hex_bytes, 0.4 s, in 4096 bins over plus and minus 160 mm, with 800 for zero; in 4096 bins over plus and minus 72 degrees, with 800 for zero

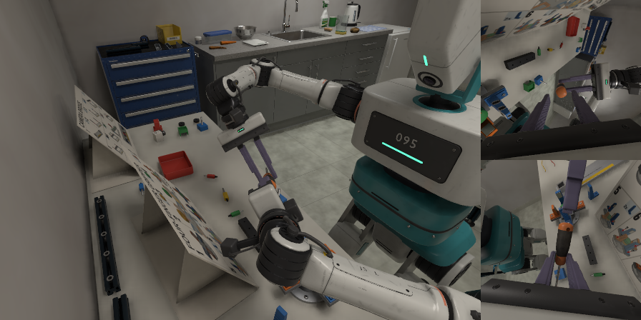R 65 460 573, 46 84 -30, -89 43 -14, 27. L 63 419 461, 4 39 92, -45 -81 36, 55. Base. Camera 636, -1 57 82, 100 2 0

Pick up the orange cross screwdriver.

800800800800800800FFF8008059B080080080091F800800800
